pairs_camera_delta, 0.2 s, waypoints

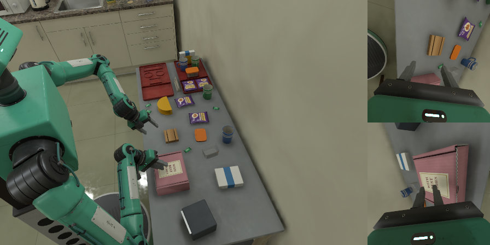R -97 206 1084, 73 36 59, -66 61 45, 21. L -178 33 1221, 52 49 70, 83 -48 -28, 68. Base. Camera 1045, -5 -68 -73

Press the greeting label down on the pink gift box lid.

R: position x=+35 y=+10 z=-33 rotation rx=-0.7 ry=-1.6 rz=+1.6 grip=+31 | L: position x=+0 y=+0 z=+0 rotation rx=+0.1 ry=+0.0 rz=+0.0 | base forward=+0 left=+0 turn_left=+0.0
